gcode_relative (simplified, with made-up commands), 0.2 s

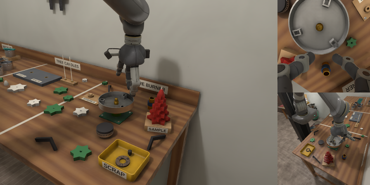R 635 -136 914, 2 2 -100, 62 78 3, 37, tips 0 -31 175, 30 124 157, 0 29 178, -30 121 160. Camera 64 -576 1239, 74 52 -43, 59 -80 5

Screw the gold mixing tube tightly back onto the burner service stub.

G91 G1 X44.9 Y-24.7 Z0.2 A-0.7 B0.7 C18.9 S37.3
M100 (ring) 0.0 1.7 -2.1
